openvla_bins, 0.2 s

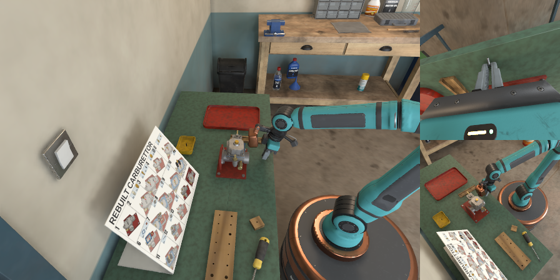R 251 72 1190, -21 70 68, -17 66 -73, 8. Camera 871, -4 -75 -66

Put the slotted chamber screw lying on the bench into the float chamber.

128 125 126 128 128 128 12
